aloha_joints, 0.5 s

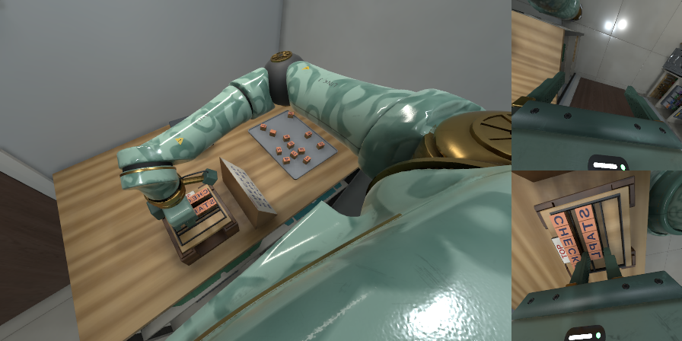R joints 85 20 -97 112 -137 101 157, 373 -32 95, 0 0 -100, -100 8 0, 26. L joints 23 128 -16 115 153 -92 38, 334 462 348, 0 0 -100, 0 100 0, 110. Torso joints 315. Base. Head -40 56. Camera 129 -46 559, 43 -36 -83, -65 -76 0
[0.395, 2.239, -0.271, 2.009, 2.664, -1.614, 0.670, 1.00, 1.481, 0.341, -1.698, 1.954, -2.398, 1.769, 2.748, 0.23, 0.315, 0.000, 0.000, 0.000, -0.701, 0.976]

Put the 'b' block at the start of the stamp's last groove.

[0.394, 2.239, -0.270, 2.011, 2.662, -1.612, 0.671, 1.00, 1.564, 0.487, -1.677, 2.040, -2.320, 1.778, 2.608, 0.26, 0.316, 0.000, 0.000, 0.000, -0.701, 0.976]
